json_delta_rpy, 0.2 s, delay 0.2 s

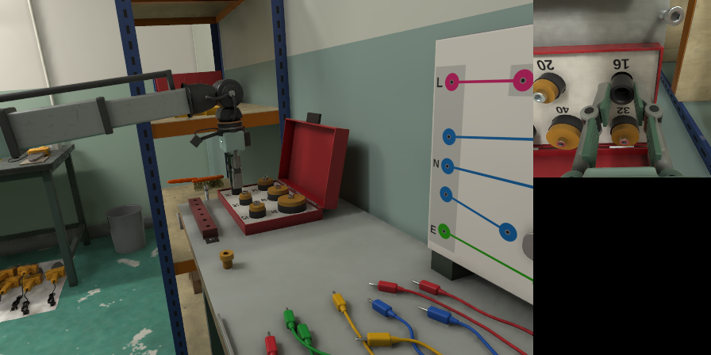R 825 42 55, 0 0 -100, 1 100 0, 26. Camera 611 -871 310, 30 92 -26, 94 -33 -8

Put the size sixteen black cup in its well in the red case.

{"arm": {"position": {"x": -0.2, "y": 0.1, "z": -2.7}, "grip": 0.00}}
